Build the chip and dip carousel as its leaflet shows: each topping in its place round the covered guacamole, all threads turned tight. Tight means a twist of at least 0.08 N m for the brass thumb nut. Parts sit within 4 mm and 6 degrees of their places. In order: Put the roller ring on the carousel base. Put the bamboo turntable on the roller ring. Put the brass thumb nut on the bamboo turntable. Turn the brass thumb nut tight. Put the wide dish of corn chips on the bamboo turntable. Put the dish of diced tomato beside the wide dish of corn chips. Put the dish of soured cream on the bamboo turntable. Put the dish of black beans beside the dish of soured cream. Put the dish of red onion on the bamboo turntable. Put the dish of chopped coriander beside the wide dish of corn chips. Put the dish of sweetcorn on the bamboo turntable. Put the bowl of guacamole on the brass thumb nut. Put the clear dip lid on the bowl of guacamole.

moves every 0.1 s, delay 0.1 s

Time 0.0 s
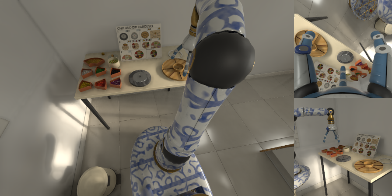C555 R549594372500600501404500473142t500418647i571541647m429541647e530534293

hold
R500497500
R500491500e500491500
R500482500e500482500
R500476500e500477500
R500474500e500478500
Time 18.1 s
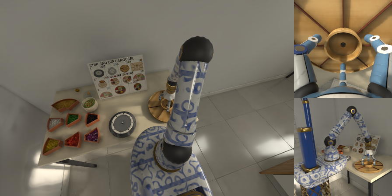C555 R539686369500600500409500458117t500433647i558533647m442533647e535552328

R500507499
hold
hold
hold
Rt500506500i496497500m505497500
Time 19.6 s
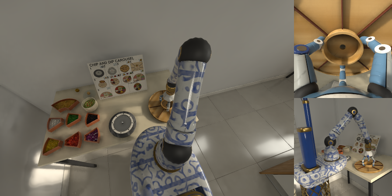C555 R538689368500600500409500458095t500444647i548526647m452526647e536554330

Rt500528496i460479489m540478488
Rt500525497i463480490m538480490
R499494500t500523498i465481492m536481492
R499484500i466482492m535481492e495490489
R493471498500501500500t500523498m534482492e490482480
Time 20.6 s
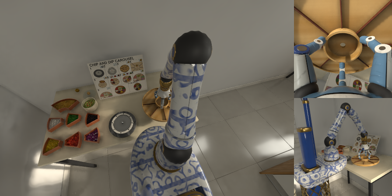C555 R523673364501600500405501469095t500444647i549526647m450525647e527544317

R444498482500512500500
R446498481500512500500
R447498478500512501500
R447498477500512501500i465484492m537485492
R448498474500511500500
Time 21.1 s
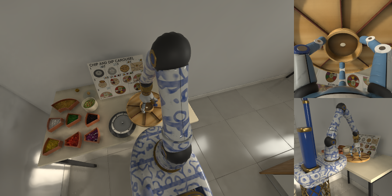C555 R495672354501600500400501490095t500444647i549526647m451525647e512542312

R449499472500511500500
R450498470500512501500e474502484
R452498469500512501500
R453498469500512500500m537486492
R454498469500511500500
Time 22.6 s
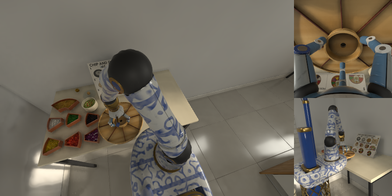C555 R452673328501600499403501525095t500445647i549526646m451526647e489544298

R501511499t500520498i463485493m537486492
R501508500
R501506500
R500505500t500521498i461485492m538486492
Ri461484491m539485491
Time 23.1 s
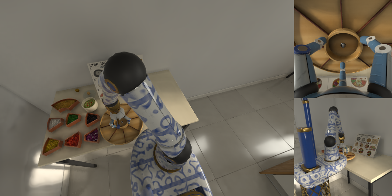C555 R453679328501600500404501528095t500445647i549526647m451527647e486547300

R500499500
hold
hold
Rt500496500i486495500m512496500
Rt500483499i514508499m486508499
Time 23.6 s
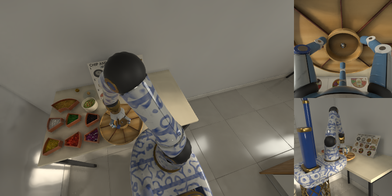C555 R453679328501600500404501528095t500445647i550527647m451527647e486547301

Rt500480497i517510497m483510497
Rt500481497i520513495m480513495
R500502500t500490499i512508498m488508498
Rt500500501i500502501m499502501
Rt500505502i494498503m505498503
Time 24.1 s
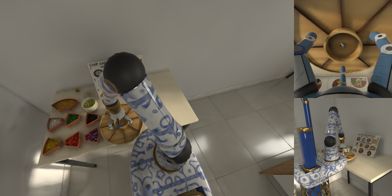C555 R453679328501600500404501528141t500422645i569539644m432539644e485547301

Rt500506501
Rm504498501
Rt500502500
Ri499499500
hold
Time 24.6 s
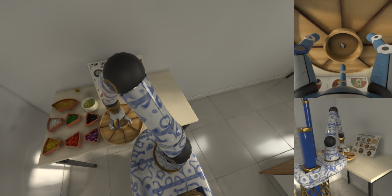C555 R453679328501600500404501528127t500429646i562536647m438536646e485547301

R501498500i498499500m503498500
R501488501t500506500i493496500m508496500
R504478504t500511500i489494500m511494500
R514471515t500511500i489494500m511494500
R525471528t500508500i489494500m511494500
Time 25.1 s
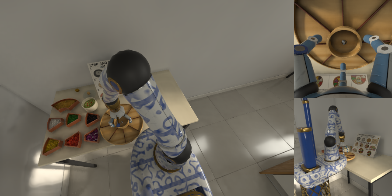C555 R454673330501600500404501528109t500437647i554531647m447531646e488545299

R534481538t500505500i489494500m511494500
R536493540t500504500i489494500m511494500
R530499533t500506500i489494500m510494500
R521500523t500508500i490494500m510494500
R511500511t500509500i490494500m510494500
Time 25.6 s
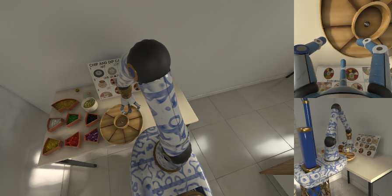C555 R470667347501600500404501528079t500446647i539522647m462523646e499542303

R503500504t500509500i490494500m510494500
Rt500512500i495497500m505497500
Rt500512500i496497500m504497500
Rt500512500i497498500m503498500
Rt500503499i494497499m505497499
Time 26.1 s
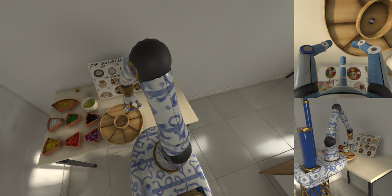C555 R471667349501600500404501528051t500464647i528516647m472516646e500542305

Rt500513496i480489492m520488492
Rt500504500i499500500m501500500
Rt500509498i492495497m508495497 B498503507
Rt500498502i509505504m490506504 B493510519
B487517532
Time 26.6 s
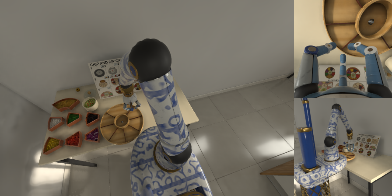C555 R471667349501600500404501528030t500473645i519511644m482511644e500542305

B482522543
Ri504502501 B478526553
B475529559
B474531562
B474531561
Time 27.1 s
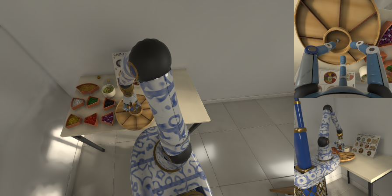C555 R471667349501600500404501528043t500470646i526515647m474515647e502542307

B476529557
B478526551
B483521541
B489515528
B494508514
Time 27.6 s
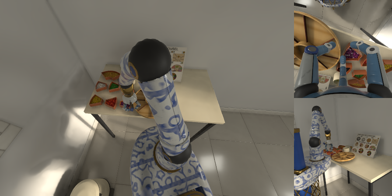C555 R471667349501600501404501528043t500470646i526515647m474515647e501542306

B500504504
B506505502
B513510503
B519516504
B524521505
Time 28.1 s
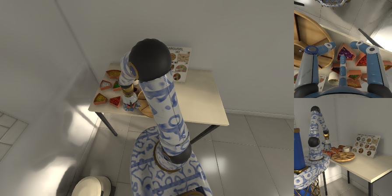C555 R471667349501600501404501528044t500470646i526515647m474515647e501542304

B529526507
B534530508
B539533509
B542536510
B545539511
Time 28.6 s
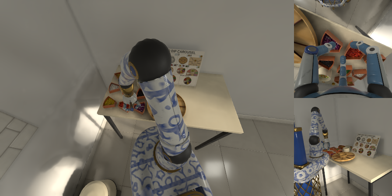C555 R471667349501600500404501528044t500470646i526515647m474515647e502542303

B547542511
B548542512
B549543512
B548542512
B548542511
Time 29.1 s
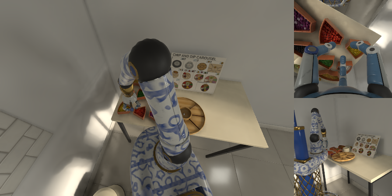C555 R471667349501600500404501528044t500470646i526515647m474515647e503542303

B546540511
B543538510
B539535510
B535531509
B531527507
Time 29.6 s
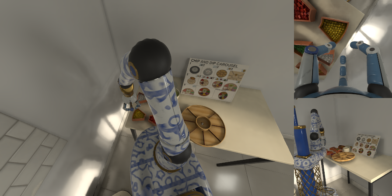C555 R471667349501600500404501528044t500470646i526515647m474515647e502542303

B526522506
B520517505
B514512504
B508507502
hold
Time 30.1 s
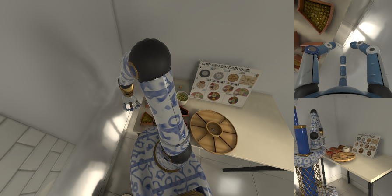C555 R471667349501600500404501528044t500470646i526515647m474515647e500542304

hold
hold
hold
R507501508500504500500
R516502516500509500500
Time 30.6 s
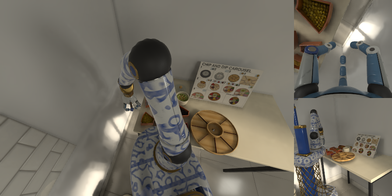C555 R472667349501600500404501529044t500470646i526515647m474515647e500542305

R527504528501514500500
R535506536501519500500
R541507543501523500500
R544507546502524500500
R545507547502524500500
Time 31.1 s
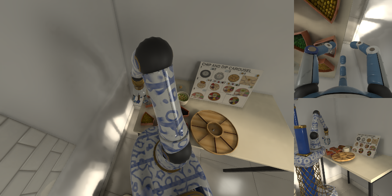C555 R488670367501600501418501557044t500470646i526515647m474515647e503545313

R546508548502525501500
R545508548502525501500
R546507548502525500500
R545507547502525500500
R545508548502526501500
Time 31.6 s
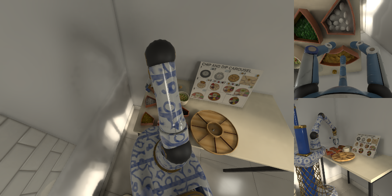C555 R512673392501600502451499587044t500470646i526515647m474515647e509555329

R545508548503525501500
R545507548503525500500
R545507548502525500500
R545508548502525501500
R543508545503523501500
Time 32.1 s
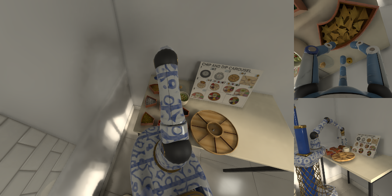C555 R536677417501600504495496600044t500470646i526515647m474515647e517571345

R537506541503521501500
R528504531502516501500
R519504521502511500500
R509502511
hold
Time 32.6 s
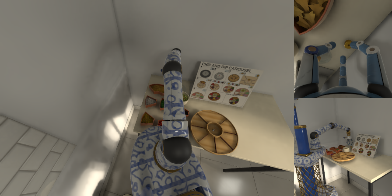C555 R551680433501600505525495597044t500470646i526515647m474515647e529593354

R500499501501500500500
hold
R500501502
R501509508
R503518514501500500500
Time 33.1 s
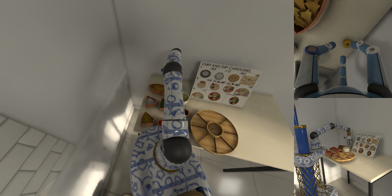C555 R552681434501600506525494597044t500470646i526515647m474515647e530594355

R503524514501500501500
R502523510
R501519505
R500514502
R500508500
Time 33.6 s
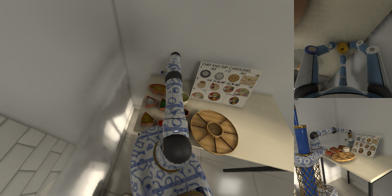C555 R553691439500600507525493597044t500470646i526515647m474515647e535610357

hold
hold
Rt500505501i495497500m505497500
Rt500510501i490494500m510494500
Rt500504500i497498499m503498499
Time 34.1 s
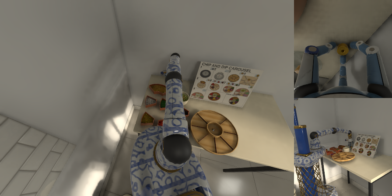C555 R553692439500600507525493597039t500472647i524514647m476514647e535612357

Rt500506498i492496497m508495497
Rt500511495i486492493m514492493
Rt500517493i479488489m521488489
hold
Ri481490490
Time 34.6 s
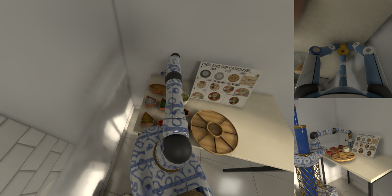C555 R553693439500600507525493597024t500479646i517509645m482510645e535612357

hold
hold
R500488500
R501476498
R505462489500501500500
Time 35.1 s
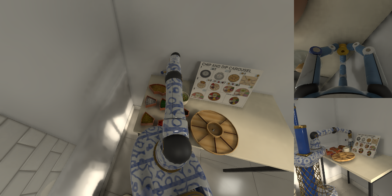C555 R553690439500600507525493597024t500480646i517509645m482510645e535610357

R511457477500502500500e487439488
R518465459500502500500
R524481445499503500500
R528492437499504500500
R529497435499504500500
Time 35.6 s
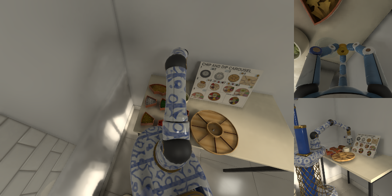C555 R563675418501600509529492595024t500480646i517509645m482510645e531575347

R528499436498504500500
R528500436498504500500
R529500436498504500500
R530500436499504500500e514476476
R529500437499504500500e515479477
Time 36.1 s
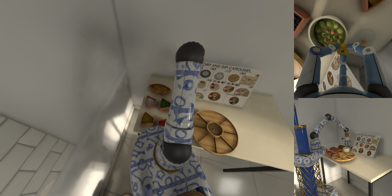C555 R576675388501600508535492593024t500480646i517509645m482510645e536560336

R528500437499504500500e517481476
R529499437499504500500e520483476
R529500436499504501500e521486476
R529500436499504501500e522488475
R529500437499504500500
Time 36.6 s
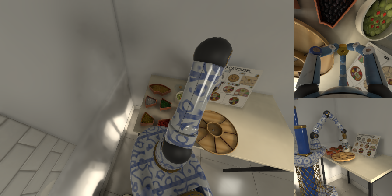C555 R591675355501600508542492591024t500480646i517509645m482510645e545550323

R529499438499504500500
R528499439499503500500
R527500441499503500500
R524500447499503500500
R518500459499503500500
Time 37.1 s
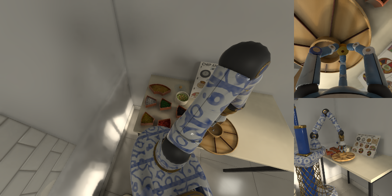C555 R607675321502600508548492588024t500480646i517509645m482510645e559546306

R512500473499502500500
R506500487i481491491
R502500496
hold
hold
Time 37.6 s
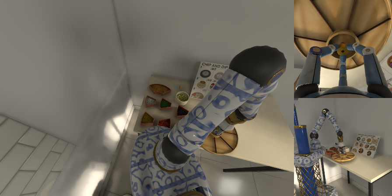C555 R610675313502600507549493587024t500480646i517510646m482510645e562546304

R503508502
R505515503
R504516502500501500500
R501511500500503500500
R500507500500513500500
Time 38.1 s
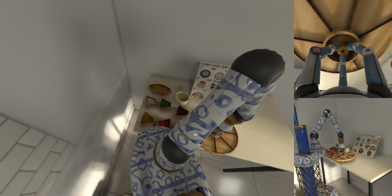C555 R611680314502600506550493586024t500480646i517510646m482510645e565549306

R500505501500525500500
R500502501500539499500
R499500501500549499500
R500500501500555500500
R500500501500555500500e485510528
